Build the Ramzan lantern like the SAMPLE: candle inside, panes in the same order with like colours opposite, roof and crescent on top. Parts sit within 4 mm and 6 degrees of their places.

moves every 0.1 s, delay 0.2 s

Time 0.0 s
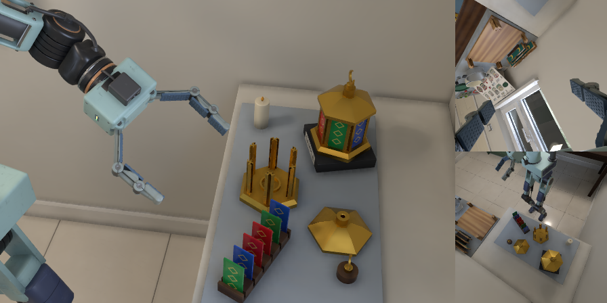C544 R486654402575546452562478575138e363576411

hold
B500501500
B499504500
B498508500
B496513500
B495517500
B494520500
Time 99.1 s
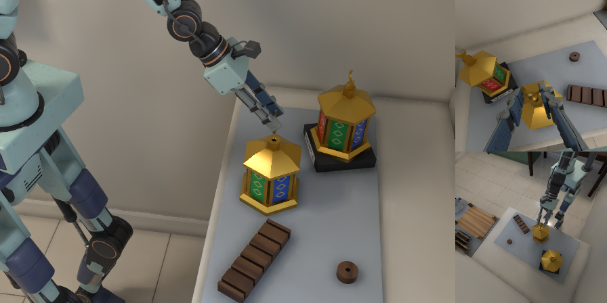C544 R522702484563577491486499401032e418584498

R500501500
hold
R500500500
R500500500
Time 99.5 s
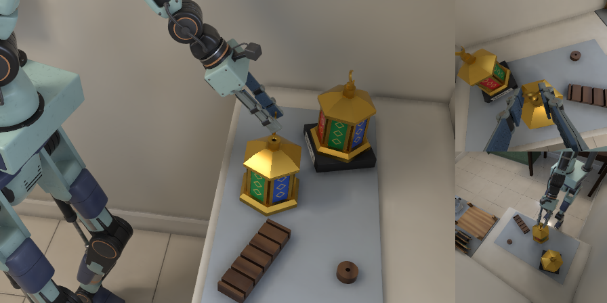C544 R522703484563577491487499401032e419584498

R500503499
R501506498
R501506498
R501504499
R500504500
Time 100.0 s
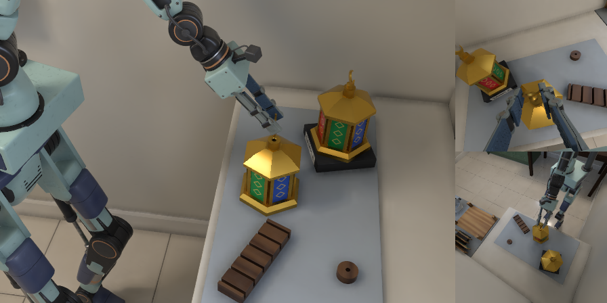C544 R522705484563577491487499401032e420585497

R500505500
R500505500500501500500
R500505500
R500505501500501499500
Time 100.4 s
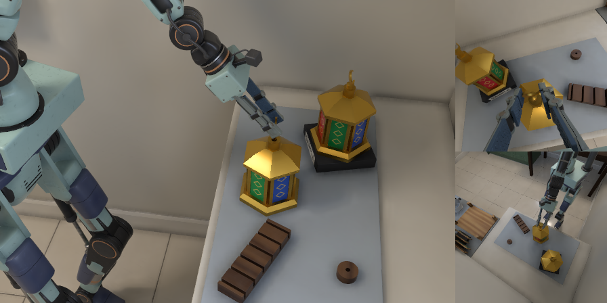C544 R523707484563577491486499401032e422586498

R500506501
R499505501
R499504501
hold
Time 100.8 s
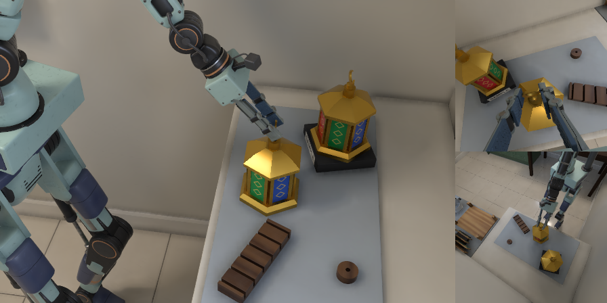C544 R522709484563577490485499401032e424587500

R500501500
hold
hold
hold
R500500500500500500516
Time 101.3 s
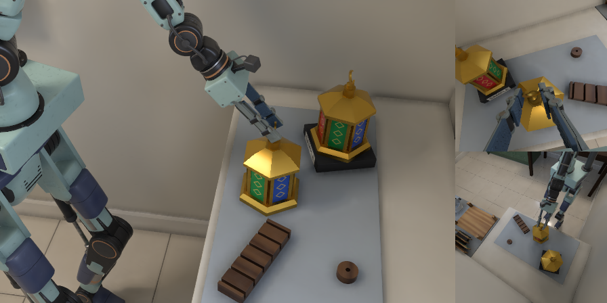C544 R522710484563577490485500401032e424587500

hold
hold
hold
R500499500
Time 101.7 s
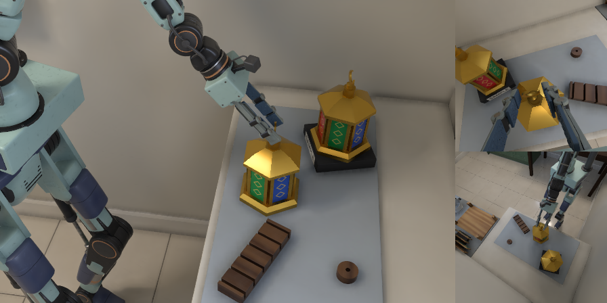C544 R522710484563577490485500401048e424587500

R500491500
R500482500500500501503
R497472500500500503500
R494466501501500506511
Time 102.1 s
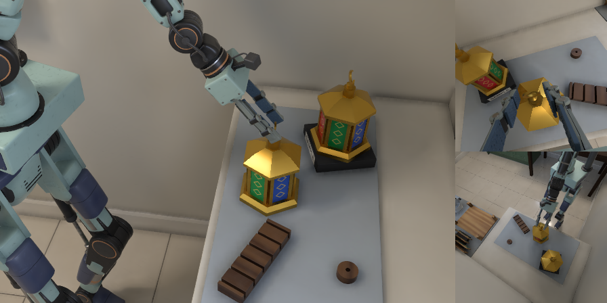C544 R522706484563577490485500401051e421586499

R485467503502500511500
R476475503503500515510
R475481504503500514500
R479486504502500511500
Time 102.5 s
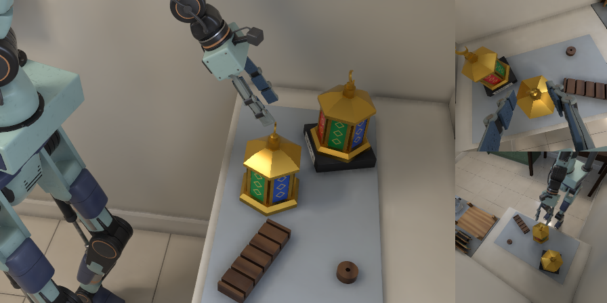C544 R516693485550586492485500401067e410580494

R486491503501500507500
R492496502
R496498501
R498499500500500501500
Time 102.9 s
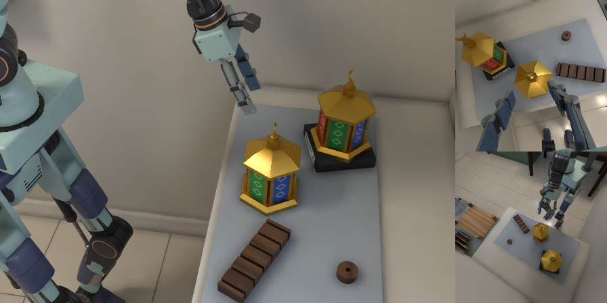C544 R509688486541591494485500401067e405579492

R499500500
R500500500
hold
hold
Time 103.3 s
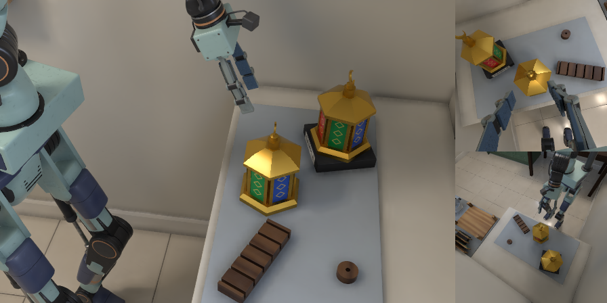C544 R508688486540591494485500401067e405579492

hold
hold
hold
hold
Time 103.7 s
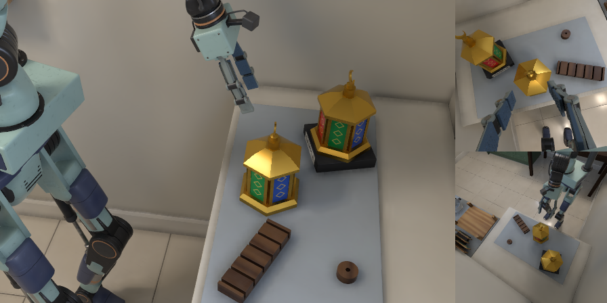C544 R508688486540591494485500401067e405579492

hold
hold
hold
hold
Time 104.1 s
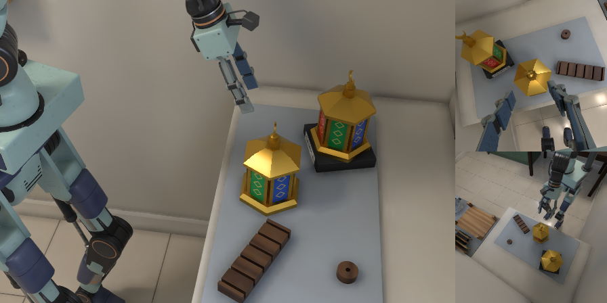C544 R508688486540591494485500401067e405579492

done
